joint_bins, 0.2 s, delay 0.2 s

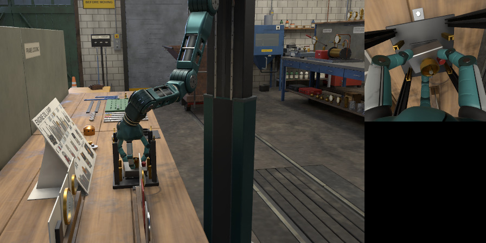R joints -10 23 67 -40 -93 -95, 487 0 71, -11 -2 -99, -20 98 0, 54, tips 0 -36 153, 31 18 153, -30 17 152. Torso joints 826. Base. Camera 1306 970 517, -73 -65 -23, -66 75 -1

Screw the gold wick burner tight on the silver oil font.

134 108 157 156 169 50 77 128 129 127 125 126 127 131 126 127 128 128 128 128
